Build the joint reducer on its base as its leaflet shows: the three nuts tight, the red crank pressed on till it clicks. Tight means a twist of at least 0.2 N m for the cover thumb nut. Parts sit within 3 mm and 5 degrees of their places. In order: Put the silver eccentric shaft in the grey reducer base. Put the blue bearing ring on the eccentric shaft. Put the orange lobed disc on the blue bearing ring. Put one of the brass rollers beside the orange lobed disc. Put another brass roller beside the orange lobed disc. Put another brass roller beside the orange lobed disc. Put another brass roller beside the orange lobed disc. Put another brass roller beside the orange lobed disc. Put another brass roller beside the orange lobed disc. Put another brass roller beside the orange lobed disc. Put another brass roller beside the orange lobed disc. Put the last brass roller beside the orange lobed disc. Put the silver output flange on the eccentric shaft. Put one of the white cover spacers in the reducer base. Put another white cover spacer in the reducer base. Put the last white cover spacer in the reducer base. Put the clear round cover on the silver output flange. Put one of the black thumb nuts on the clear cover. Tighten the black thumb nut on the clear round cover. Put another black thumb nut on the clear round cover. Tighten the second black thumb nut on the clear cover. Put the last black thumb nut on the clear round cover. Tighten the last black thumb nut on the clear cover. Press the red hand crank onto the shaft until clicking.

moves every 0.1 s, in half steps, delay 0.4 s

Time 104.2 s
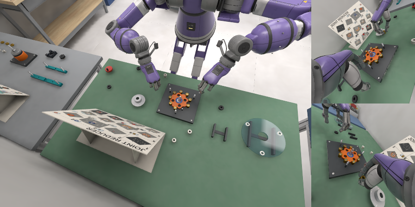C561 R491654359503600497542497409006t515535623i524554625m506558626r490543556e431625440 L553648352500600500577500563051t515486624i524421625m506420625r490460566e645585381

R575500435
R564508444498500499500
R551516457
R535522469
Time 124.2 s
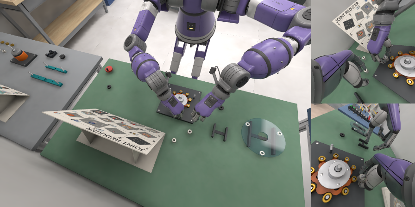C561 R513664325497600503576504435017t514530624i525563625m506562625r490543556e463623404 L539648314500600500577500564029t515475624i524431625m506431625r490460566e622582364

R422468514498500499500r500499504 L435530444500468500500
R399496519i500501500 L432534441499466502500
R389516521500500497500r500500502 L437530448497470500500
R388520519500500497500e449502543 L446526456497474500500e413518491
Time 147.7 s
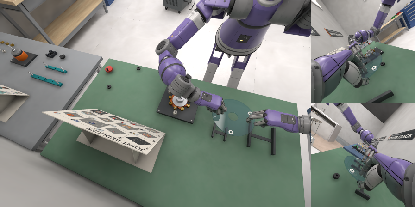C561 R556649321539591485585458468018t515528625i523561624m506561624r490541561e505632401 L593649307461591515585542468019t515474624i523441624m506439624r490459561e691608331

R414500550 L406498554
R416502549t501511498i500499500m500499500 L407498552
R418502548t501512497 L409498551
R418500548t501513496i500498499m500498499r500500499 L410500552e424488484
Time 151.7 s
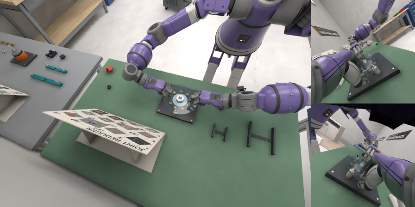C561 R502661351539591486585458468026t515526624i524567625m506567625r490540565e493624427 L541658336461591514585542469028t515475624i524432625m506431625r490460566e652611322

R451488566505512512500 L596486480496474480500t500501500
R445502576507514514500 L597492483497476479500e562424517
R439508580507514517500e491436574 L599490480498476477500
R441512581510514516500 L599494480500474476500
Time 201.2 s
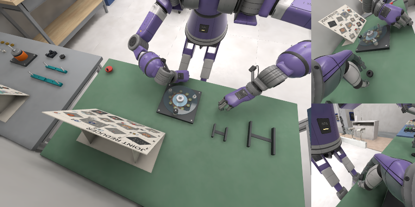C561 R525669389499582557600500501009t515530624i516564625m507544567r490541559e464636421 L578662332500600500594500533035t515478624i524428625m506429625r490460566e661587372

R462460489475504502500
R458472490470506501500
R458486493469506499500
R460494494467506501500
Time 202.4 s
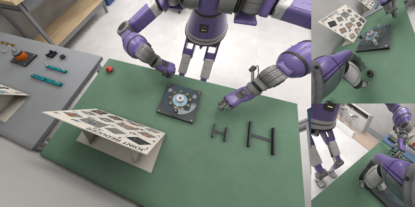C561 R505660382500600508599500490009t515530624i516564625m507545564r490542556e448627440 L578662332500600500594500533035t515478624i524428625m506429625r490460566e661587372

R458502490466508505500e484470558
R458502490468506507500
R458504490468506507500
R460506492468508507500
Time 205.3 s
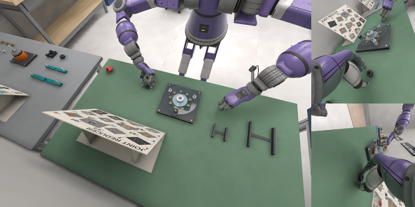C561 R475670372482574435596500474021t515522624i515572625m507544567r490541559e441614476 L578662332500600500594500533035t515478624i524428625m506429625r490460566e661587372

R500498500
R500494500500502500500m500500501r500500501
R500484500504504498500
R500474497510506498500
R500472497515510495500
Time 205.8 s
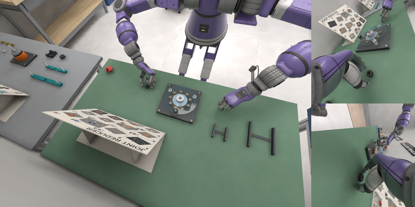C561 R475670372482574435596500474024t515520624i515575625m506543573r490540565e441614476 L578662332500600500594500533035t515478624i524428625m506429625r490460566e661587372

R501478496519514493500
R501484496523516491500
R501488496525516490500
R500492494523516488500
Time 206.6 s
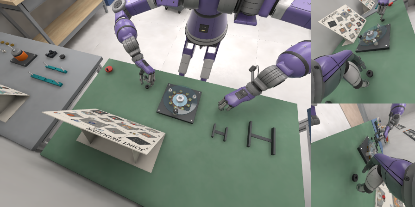C561 R475664372480585452593500462024t515520624i515574625m506543574r490540566e441614472 L578662332500600500594500533035t515478624i524428625m506429625r490460566e661587372

R498496496523518486500
R498496496522516484500
R498498496522516484500
R498500496517514486500
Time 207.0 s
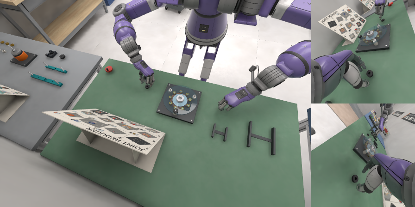C561 R474662372484595472586500449024t515520624i515574625m506543574r490540566e441618466 L578662332500600500594500533035t515478624i524428625m506429625r490460566e661587372

R497498497515512489500
R497498497511510491500
R498500499509508492500
hold
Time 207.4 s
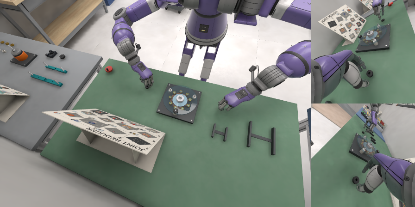C561 R475662372493599490579500439024t515520624i515574625m506543574r490540566e442620460 L578662332500600500594500533035t515478624i524428625m506429625r490460566e661587372

R500500500
hold
hold
hold
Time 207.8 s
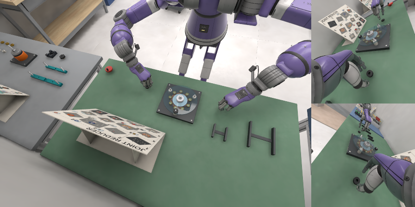C561 R474662371499600499574500433024t515520624i515574625m506543574r490540566e442621458 L578662332500600500594500533035t515478624i524428625m506429625r490460566e661587372

Rt500496501i500505501m500500504
Rt500487502i502513502m499504522
Rt500476501i503523501m498527543
Rt500474498i506525498m499552545
Rt500481497m501553528
Ri505508498m502539508
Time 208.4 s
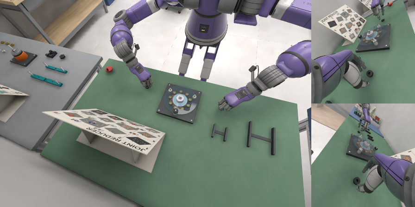C561 R474662371500600500574500433025t515519624i515575626m506543575r490540566e442621457 L578662332500600500594500533035t515478624i524428625m506429625r490460566e661587372

Rm502518500
hold
Rt500499500
hold
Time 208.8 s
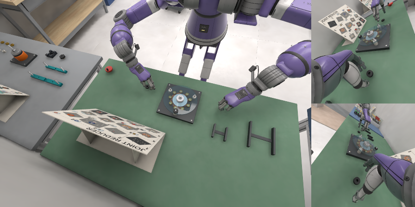C561 R474662371500600500574500433094t515490623i521604625m505594626r490540566e442621457 L578662332500600500594500533035t515478624i524428625m506429625r490460566e661587372

hold
Rt500508502i500497501m500498500
Rt500512502i500492501m500492500
Rt500511501i500488501m500489500
Rt500511500i500489500m500489500
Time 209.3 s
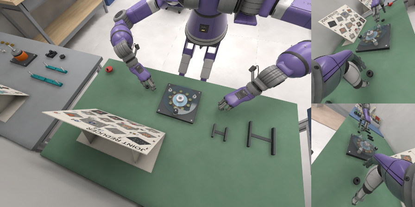C561 R474662371500600500574500433096t515488623i523605624m507606626r490540566e442621457 L578662332500600500594500533035t515478624i524428625m506429625r490460566e661587372

Rt500509500i500490500m500488500
Rt500510500i500490500m500488500
Rt500512500i500489500m500488500
Rt500510500i500490500m500488500
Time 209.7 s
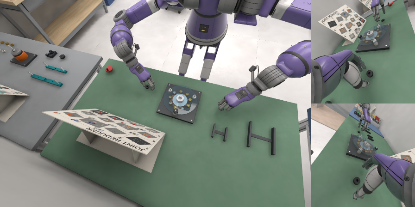C561 R474662371500600500574500433085t515498625i523597626m507599625r490540566e442621457 L578662332500600500594500533035t515478624i524428625m506429625r490460566e661587372

Rt500509500i500489500m500488500
Rt500508500i500495500m500494500
Rt500502500i500494500m500495500
Rt500503500m500498500
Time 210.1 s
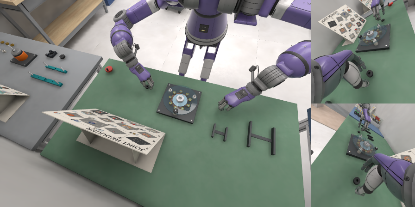C561 R474662371500600500574500433059t515510625i523584626m507584626r490540566e442621457 L578662332500600500594500533035t515478624i524428625m506429625r490460566e661587372

Rt500504499i500495499m500496499
Rt500502500i500499500m500499500
Rt500501500
Rm500501500
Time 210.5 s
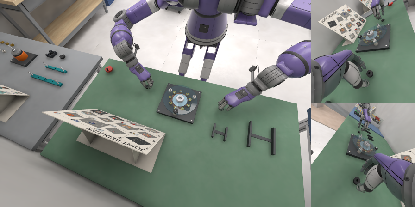C561 R474662371500600500574500433039t515520625i523574626m506574626r490540566e442621457 L578662332500600500594500533035t515478624i524428625m506429625r490460566e661587372

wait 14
R500502500
R499516502500496500500
R499530504500494500500t500504500i500496500m500498501
R499536504500494500500t500506500i500494500m500495501
R499532502t500506500i500494500m500495500
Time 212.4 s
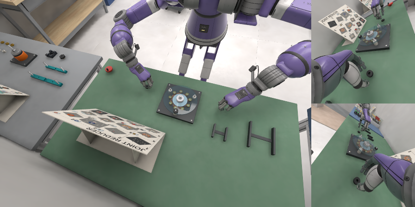C561 R474662371500600500574500433035t515522625i523571626m506572625r490540566e442621457 L578662332500600500594500533035t515478624i524428625m506429625r490460566e661587372

R500522500t500506500i500493500m500494500
Rt500505500i500493500m500494500
Rt500500499i500496500m500494500
Rt500500499i500499499m500494499
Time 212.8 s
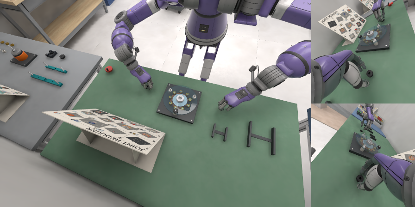C561 R474668372500600500576500435027t515526625i523567626m506569626r490540566e443623458 L578662332500600500594500533035t515478624i524428625m506429625r490460566e661587372

Rt501509498i499494498m500497498
Rt502520495i499490497m499495497r500500497
Rt503529491i498487496m499491496
Rt503529490i498486495m499489495r500500497
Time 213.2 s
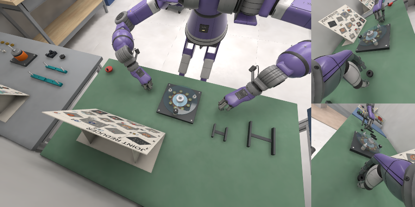C561 R474669372500600500576500435020t515528625i524563626m507563626r490540566e443624458 L578662332500600500594500533035t515478624i524428625m506429625r490460566e661587372

Rt503527490i497485495r500500497
Rr500500497
Rr500500497
hold
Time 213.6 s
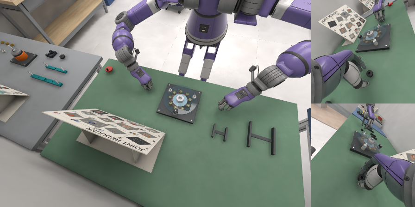C561 R474669372500600500576500435017t515530624i524562626m506562625r490540563e443624458 L578662332500600500594500533035t515478624i524428625m506429625r490460566e661587372

R501498498i498484494r500501497
R504482498
R510464495500502500500t503522492i498485495m500491496r500501498
R530456486500506500500t502518494i498488496m500493497r500501498
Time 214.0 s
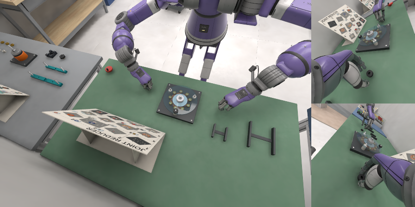C561 R474669372500600500576500435016t515531624i523563626m506561625r490540560e443624458 L578662332500600500594500533035t515478624i524428625m506429625r490460566e661587372

R555456479500508500500
R575460472500510500500r500501499
R588460465500514500500r500501499
R592466464500514500500e519514435
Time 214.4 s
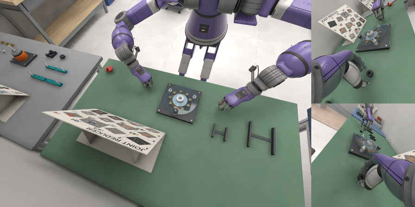C561 R476664371500600500575500434017t515530624i524562626m506561625r490541557e443623457 L578662332500600500594500533035t515478624i524428625m506429625r490460566e661587372

R595470463498514499500t503520494i498487496
R598476463498514499500t503523492i498486495m500491496
R598482463500516500500t502519494i498488496m500493497
R595484463500516500500t503522493i497486496m500492497
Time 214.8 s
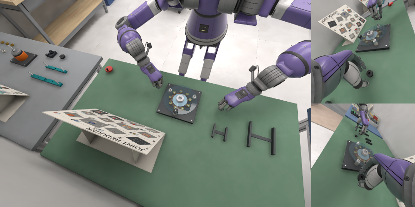C561 R492656365500600500569501428017t515530624i524562626m506561625r490543556e445625448 L578662332500600500594500533035t515478624i524428625m506429625r490460566e661587372

R595484463498514499500t503520493i497487495m500493497
R595488463498514499500t503519494i498488496
R590492467500514500500
R579500470500512500500t502520493i498487495
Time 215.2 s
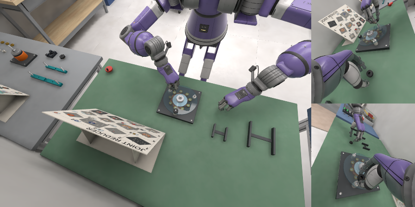C561 R512651357500600500561501421017t515530624i525562626m506561625r490543555e452629432 L578662332500600500594500533035t515478624i524428625m506429625r490460566e661587372

R561510476498508499500t502519494i497488496
R542522486498506499500
R521526494
R507518498
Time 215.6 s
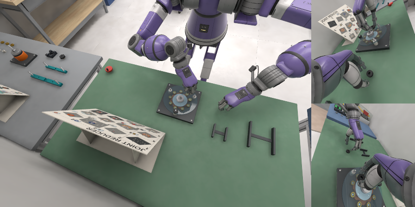C561 R532649350500600501553501415017t515530624i525562626m507561625r490543555e465632415 L578662332500600500594500533035t515478624i524428625m506429625r490460566e661587372

R501506498
hold
R500500500
hold
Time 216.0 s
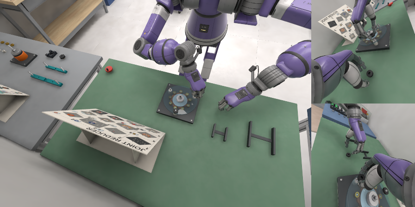C561 R540653347500600500549500413017t515530624i524562626m507561625r490543555e473634410 L578662332500600500594500533035t515478624i524428625m506429625r490460566e661587372

R500504500
R500510500
R499514502
R499516502
R498516499
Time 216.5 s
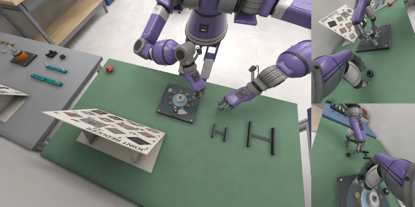C561 R540654347500600500550500413017t515530624i524562626m507561625r490543555e473635411 L578662332500600500594500533035t515478624i524428625m506429625r490460566e661587372

R498514499500508500500
R500508500500540500500
R502504501502574501500
R502502501502590501500t503522493i498486495
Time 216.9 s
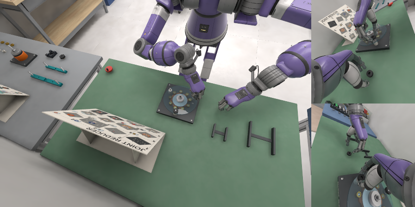C561 R540657347501600500550500413017t515530624i524562626m507561625r490543555e473636412 L578662332500600500594500533035t515478624i524428625m506429625r490460566e661587372

R502502501500596500500t504524492i498485495m499491497e557508468
R502502501500596500500t504527490i498484494m499490496e545478451
R502502501500590503500e539462446
R500502500500556503500
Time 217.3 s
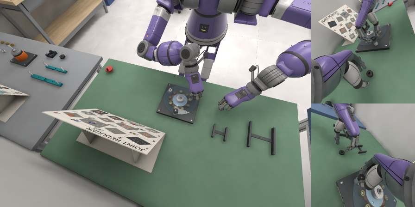C561 R540658347500600500516500401017t514530624i524562626m507561625r490543555e477639412 L578662332500600500594500533035t515478624i524428625m506429625r490460566e661587372

Re512488484
R500502500500504500500
hold
hold
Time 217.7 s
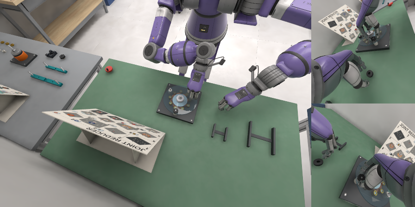C561 R540658347500600500453500412016t514530624i525562626m506561625r490543555e487637403 L578662332500600500594500533035t515478624i524428625m506429625r490460566e661587372

Rt505520493i497488496m500492497
Rt502507498i499496499m500497499
Rt500499500i500501500m500501500
hold
Rt500499500i500502500m500502500
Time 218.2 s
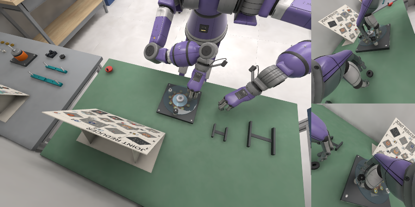C561 R540658347500600499450500414016t513530624i525561625m506561625r490543555e488635401 L578662332500600500594500533035t515478624i524428625m506429625r490460566e661588372

Rt500498500i500502500m500503500
Rt500495500i500506500m500506500r500499502
Rt501490500i500511500m500511500r500499505
Rt501490500i499512500m500512500r500497506
Rr500498506
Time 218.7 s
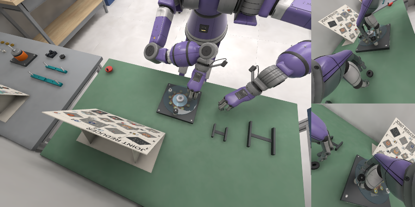C561 R540658347500600500450500414021t513528624i525563626m506563625r490543555e489635401 L578662332500600500594500533035t515478624i524428625m506429625r490460566e661588372

Rt501497500r500499505
Rr500500504
hold
Rr500500502
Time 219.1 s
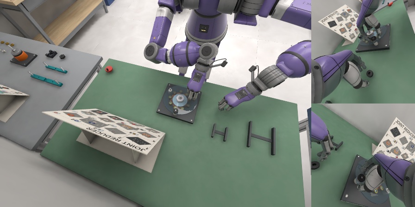C561 R540658347500600500450500414040t514519624i525574626m506574625r490541560e489635401 L578662332500600500594500533035t515478624i524428625m506429625r490460566e661588372

R500500500500496500500
R500502500500466500500e464482505
R500504500500436500500
R499504502500420500500
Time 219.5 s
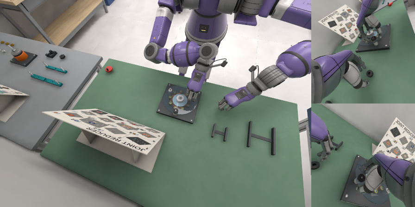C561 R540658347500600500450500414046t515516624i524577626m506578625r490540565e489635401 L578662332500600500594500533035t515478624i524428625m506429625r490460566e661588372

R500502500500416500500e430476529
R500500500500414500500
R500500500501414498500
R497498500500416497500
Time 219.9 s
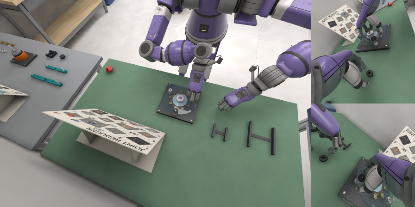C561 R540659347500600500470500404046t515516624i524577626m506578625r490540566e482633403 L578662332500600500594500533035t515478624i524428625m506429625r490460566e661588372

R500498497500422497500
R512498484500450497500
R524500473
R531500482
